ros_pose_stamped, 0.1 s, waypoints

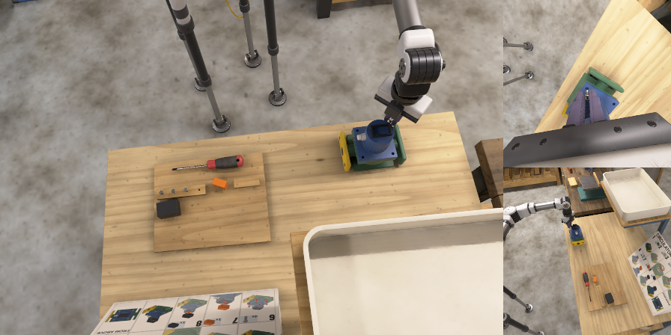R 799 177 111, 0 1 -100, 91 42 1, 10. Base. Camera 1072 -254 995, -34 6 -94, 43 90 -9
pose: {position: {x: 0.7989, y: 0.1773, z: 0.1113}, orientation: {x: -0.537, y: -0.843, z: -0.004, w: 0.000}}
gripper: {position: 0.0097}
base: {forward: 0.0000, left: 0.0000, turn_left: 0.000}

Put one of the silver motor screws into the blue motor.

pose: {position: {x: 0.7989, y: 0.1759, z: 0.1089}, orientation: {x: -0.541, y: -0.841, z: -0.003, w: 0.000}}
gripper: {position: 0.0000}
base: {forward: 0.0002, left: 0.0000, turn_left: 0.000}
